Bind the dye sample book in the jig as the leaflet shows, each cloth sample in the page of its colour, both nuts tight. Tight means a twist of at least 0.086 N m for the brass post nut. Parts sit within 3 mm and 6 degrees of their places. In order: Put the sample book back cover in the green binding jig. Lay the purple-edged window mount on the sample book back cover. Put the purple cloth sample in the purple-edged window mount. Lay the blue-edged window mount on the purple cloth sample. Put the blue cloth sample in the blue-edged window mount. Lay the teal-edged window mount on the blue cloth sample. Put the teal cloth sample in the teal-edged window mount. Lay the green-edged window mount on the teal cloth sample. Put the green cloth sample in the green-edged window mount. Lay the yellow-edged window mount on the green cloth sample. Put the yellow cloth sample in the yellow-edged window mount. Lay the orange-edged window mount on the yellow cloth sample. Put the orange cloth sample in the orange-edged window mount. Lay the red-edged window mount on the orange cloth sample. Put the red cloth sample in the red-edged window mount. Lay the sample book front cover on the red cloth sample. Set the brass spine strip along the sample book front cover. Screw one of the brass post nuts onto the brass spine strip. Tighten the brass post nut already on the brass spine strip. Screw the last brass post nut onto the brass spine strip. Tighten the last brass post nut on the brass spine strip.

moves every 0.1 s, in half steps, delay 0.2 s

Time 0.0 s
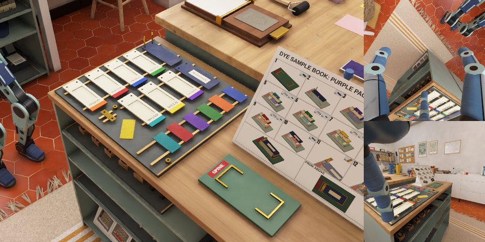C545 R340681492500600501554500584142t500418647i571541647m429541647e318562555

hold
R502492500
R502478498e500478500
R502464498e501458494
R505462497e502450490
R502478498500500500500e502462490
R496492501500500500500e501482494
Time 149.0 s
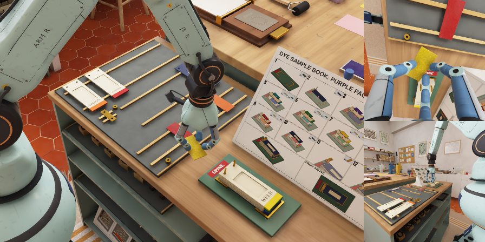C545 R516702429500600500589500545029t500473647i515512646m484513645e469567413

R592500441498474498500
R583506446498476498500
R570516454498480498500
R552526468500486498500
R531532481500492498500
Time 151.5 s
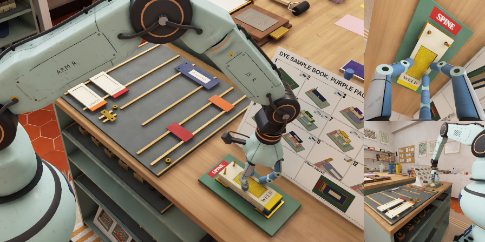C545 R549711408493600497569507572036t500465648i517513645m483513644e490588403

Rt500492501i505501501m494502502
Rt500492500i505501501m495502501
Rt500494500i504502501m496502501
Rt500494500i504502501m495501501
Rt500495499i504502500m494501501
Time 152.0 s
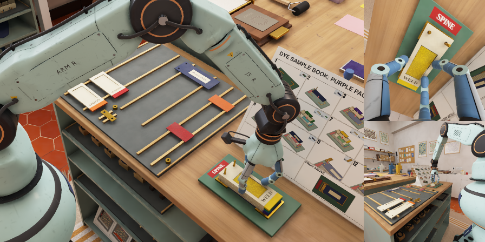C545 R549710408493600497569507572052t500452649i523514646m476514646e490588403

Rt500495499m494501501
R502500500t500490497i503502500m489504501
R502488500m489506501
R498474502m489508501
R489464506m500502500
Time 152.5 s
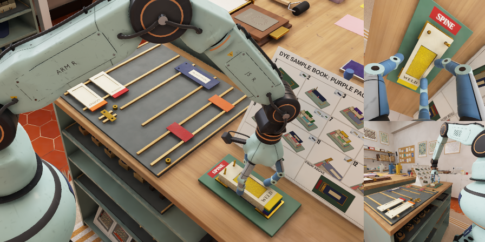C545 R549710408493600496569507572068t500442647i528516646m468516647e490588403

R479464515m506498500
R461474530m508496499
R442484546
R429494556500500500500
R420502560500500498500
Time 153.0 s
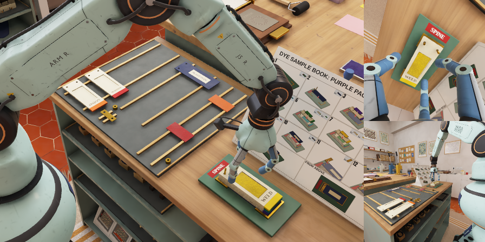C545 R542702413493600496569507572071t500438646i529517647m469518647e484581405

R417504564
R419504562502500500500
R418504562
R418504562502500500500
R419504562
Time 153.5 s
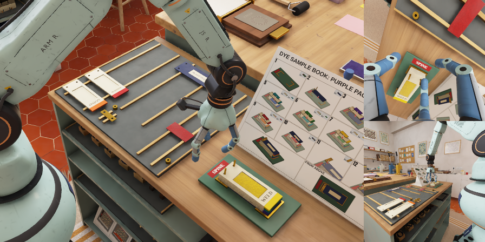C545 R520703430495600497570506572070t500438646i529517647m470517646e474572414

R417504564502500498500
R417504564
R418502562
R419504562
R419504564502500500500
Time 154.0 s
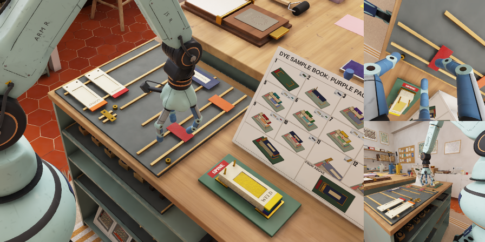C545 R497703448497600497570504572070t500438646i529517647m470517646e462567424

R417504564
R418504562502500500500
R419504562502500500500
R417504564502500498500
R418504562
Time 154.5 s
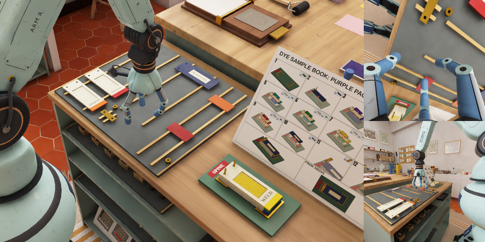C545 R475705465498600498570503572070t500438646i529517647m470517646e451565434

R418504562502500500500
R417504564
R418504562502500500500
R418504562
R419506562502500500500
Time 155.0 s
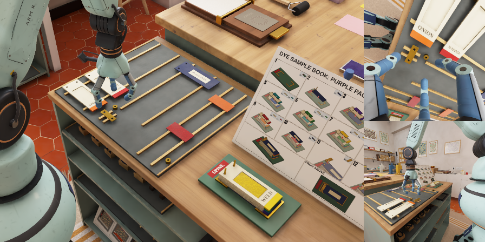C545 R452706483499600498570502572070t500438646i529517647m470517646e439566444

R426510557
R433516550502500500500
R456524534
R477526519
R491518509
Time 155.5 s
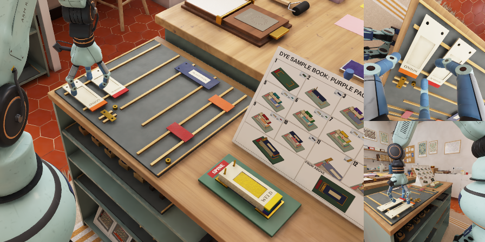C545 R432709499500600499570500572070t500438646i529517647m470517646e428571453

R497506504502500500500
hold
hold
R502508498
R502518498
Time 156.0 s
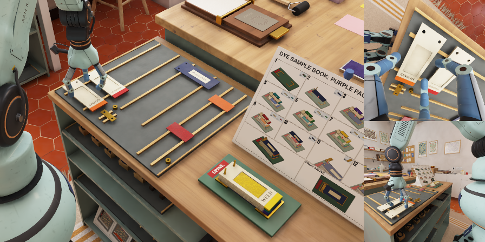C545 R430712500500600500570500572070t500438646i529517647m470517646e426574456

R502522500
R502520500
R500516500
R500512500
R500506500
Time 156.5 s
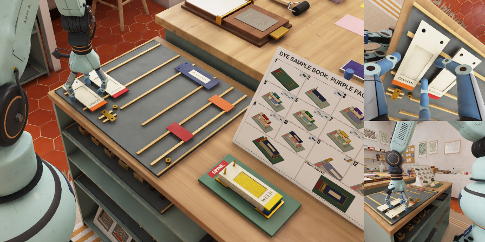C545 R430717500500600500570500572070t500438646i529517647m470517646e427577459

hold
hold
Rt500511500
hold
hold
Rt500506500i501499500
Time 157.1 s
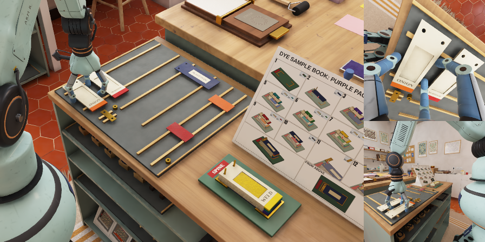C545 R430718500500600500570500572069t500441646i529517647m470517646e427578459

Rt500508500i501498500m500498501
Rt500511500i501497500m500497501
Rt500512500i501495500m501495501
Rt500512500i500494499m501494500
Rt500512499i500492498m501492498
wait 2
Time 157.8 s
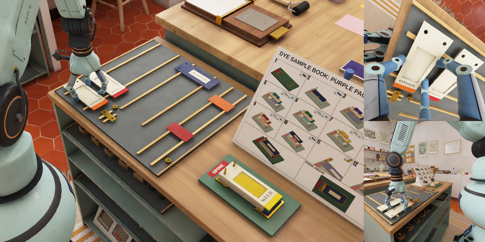C545 R430718500500600500570500572064t500449647i530519647m470519648e427578459

hold
R500494500
R500486500
R500474500
R500466500
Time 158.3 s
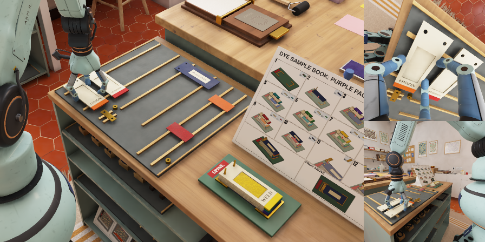C545 R430717500500600500570500572064t500449647i530518646m471518647e427578459

R500464500
R500470500
R500482502
hold
R500500500
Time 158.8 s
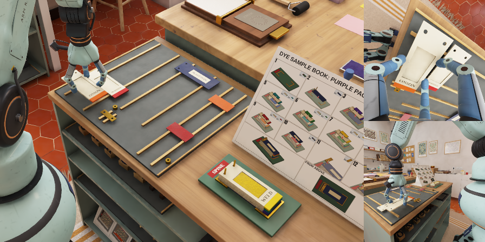C545 R430708500500600500570500572064t500449647i530518646m471518647e426572454

hold
R502500498
R516498488
R535496473
R557496456
R573494447
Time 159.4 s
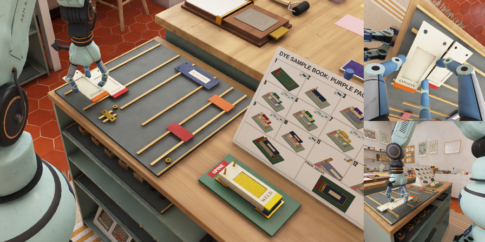C545 R433708498500600500570500572064t500449647i530518646m471518647e427571453

R580494440
R583492436
R585492434498502498500
R587492435
R587494435
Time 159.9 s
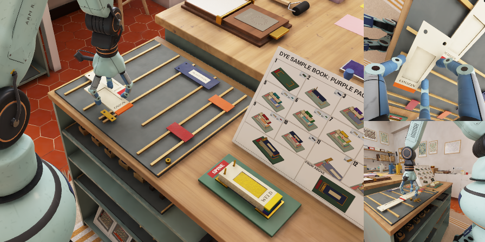C545 R454706483500600501570500571064t500449647i530518646m471518647e438567445

R587492435
R587492435
R585492434
R585494436
R587492437
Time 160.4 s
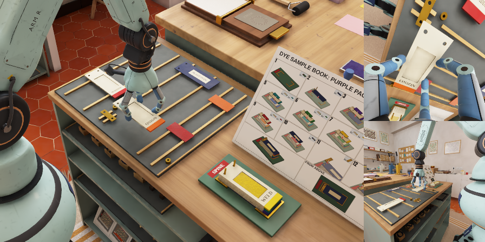C545 R477704464500600500570500571064t500449647i530518646m471518647e450564434

R587492435
R587492435
R585494436
R585494436
R587494435
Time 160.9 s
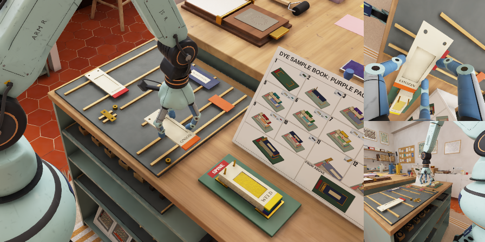C545 R501702446500600501570500571064t500449647i530518646m471518647e461565423

R585496434498502500500
R585498436
R587498437
R587498435498500498500
R585500434
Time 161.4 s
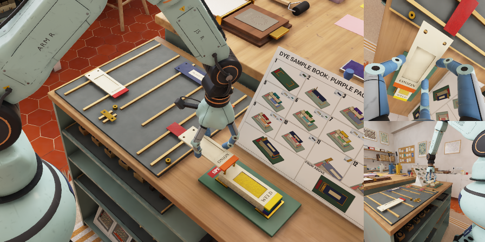C545 R525701428499600500571500571064t500449647i530518646m471518647e472570413

R580504440
R571506446
R553512462
R532518477
R516512488
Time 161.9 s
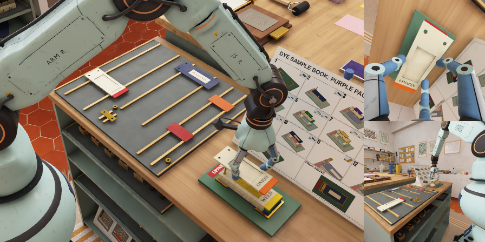C545 R546702411499600500571500571064t500449647i530518646m471518647e483578404

hold
hold
hold
hold
R498508500
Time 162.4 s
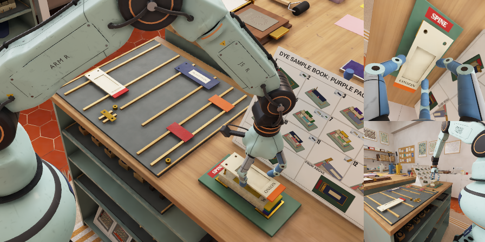C545 R549704409500600500571500570064t500449647i530518646m471518647e486582403

R498514500500502500500
R500514500
R500510500
R500506500
hold
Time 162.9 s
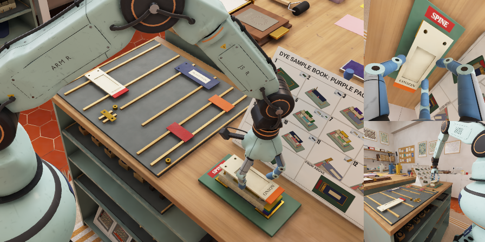C545 R549706409500600500572500570064t500449647i530518646m471518647e486583403

R502502500
hold
R498502502
hold
R498500500
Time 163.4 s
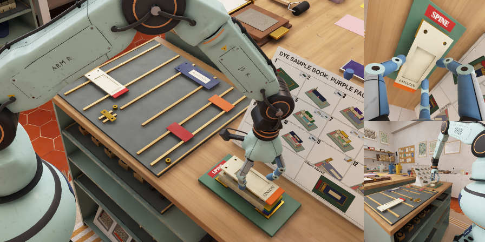C545 R549707409500600500572500570064t500449647i530518646m471518647e487584403

R498500498
R500502498
hold
hold
hold
